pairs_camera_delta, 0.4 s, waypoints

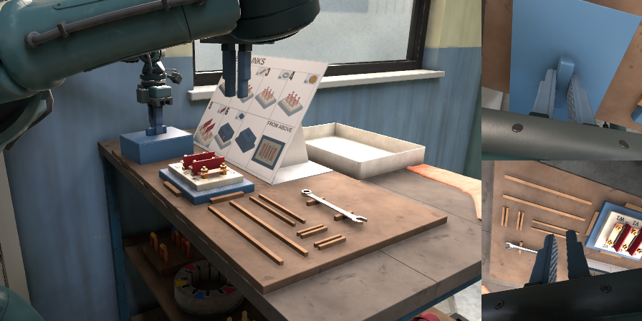R -7 -116 670, -1 95 30, -88 -15 45, 13. L -233 -87 1126, -1 95 31, 63 24 -74, 15. Base. Camera 355, 0 -95 -31

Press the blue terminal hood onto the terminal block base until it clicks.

R: position x=+0 y=+0 z=+0 | L: position x=+5 y=-56 z=-27 rotation rx=+0.1 ry=-10.6 rz=-3.5 grip=-14 | base forward=+0 left=+0 turn_left=+0.0
